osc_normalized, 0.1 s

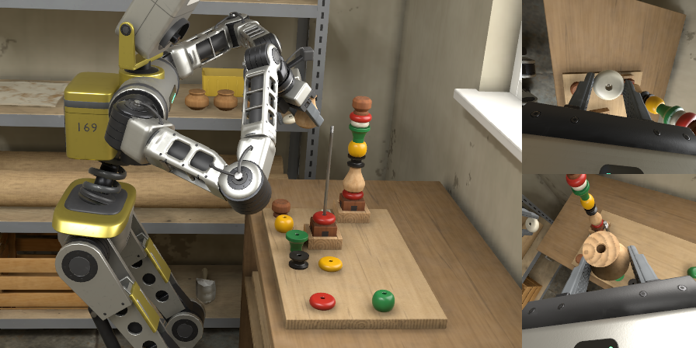R 420 -73 365, 51 48 -71, 69 -73 0, 56. L 395 216 270, 34 24 -91, 94 -7 34, 44. Base. Camera 311 -1813 921, 1 93 -37, 100 1 5

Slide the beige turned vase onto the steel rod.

[0.015, 0.012, 0.000, 0.000, 0.000, 0.000, 0.16, 0.000, 0.000, 0.000, 0.000, 0.000, 0.000, 0.37, 0.000, 0.000, 0.000]
